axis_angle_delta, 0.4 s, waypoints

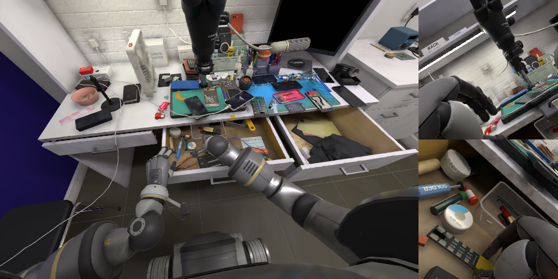R 592 -44 13, 0 7 -100, 100 7 1, 6, tips 13 26 105, 13 54 105, 5 36 62, -8 34 55, -18 32 50. L 480 75 177, 70 -22 -68, -70 -4 -71, 24, tips 13 -21 104, 20 -57 105, 5 -58 105, -8 -34 55, -18 -33 50. Camera 261 -10 581, 56 -8 -83, -15 -99 0

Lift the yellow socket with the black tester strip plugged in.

right position: -0.1 -0.1 1.0; rotation: -0.11 -0.99 -0.08 0.1; gripper: 0.0; thumb: 0.2 1.8 -0.7; index: 0.3 -1.9 -0.6; middle: 0.0 0.0 -0.5; ring: 0.0 0.0 -0.4; little: 0.2 0.0 -0.4
left position: 0.1 -1.0 0.1; rotation: 0.43 -0.90 0.00 1.8; gripper: 2.4; thumb: 0.0 0.0 0.0; index: 0.0 0.0 0.0; middle: 0.0 0.0 0.0; ring: 0.0 0.0 0.1; little: 0.0 -0.1 0.0
